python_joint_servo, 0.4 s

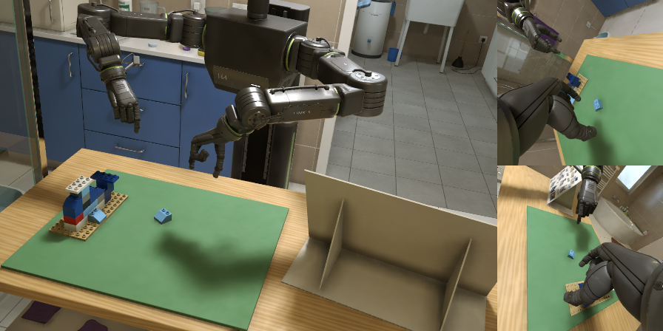R joints 97 50 -94 104 105 -54 -9, 508 -110 192, -9 4 -100, 48 88 -1, 35, tips 13 6 104, 13 72 105, 5 37 63, -8 34 55, -18 33 50. L joints 93 49 -95 95 114 -53 -58, 548 140 162, 23 -1 -97, 2 100 0, 36, tips 12 -6 104, 12 -72 105, 6 -37 62, -8 -33 55, -18 -33 50. Torso joints 704. Base. Camera 1452 679 742, -80 -37 -47, -47 88 9
right.servo_j([1.691, 0.869, -1.647, 1.812, 1.839, -0.945, -0.156])
right.gripper.move(0.035)
right.move_thumb(0.013, 0.006, 0.104)
right.move_index(0.013, 0.072, 0.105)
right.move_middle(0.005, 0.037, 0.063)
right.move_ring(-0.008, 0.034, 0.055)
right.move_little(-0.018, 0.033, 0.050)
left.servo_j([1.625, 0.859, -1.665, 1.650, 1.987, -0.930, -1.016])
left.gripper.move(0.036)
left.move_thumb(0.012, -0.006, 0.104)
left.move_index(0.012, -0.072, 0.105)
left.move_middle(0.006, -0.037, 0.062)
left.move_ring(-0.008, -0.033, 0.055)
left.move_little(-0.018, -0.033, 0.050)
torso.move(0.704)
base.move(0.000, 0.000, 0.000)

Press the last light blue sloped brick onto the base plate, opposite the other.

right.servo_j([1.550, 0.515, -1.661, 1.440, 1.909, -0.880, -0.330])
right.move_index(0.013, 0.073, 0.105)
right.move_middle(0.005, 0.036, 0.062)
right.move_little(-0.017, 0.033, 0.050)
left.servo_j([1.779, 1.102, -1.625, 1.750, 2.068, -1.152, -0.787])
left.move_thumb(0.013, -0.006, 0.104)
left.move_little(-0.018, -0.033, 0.049)
torso.move(0.700)
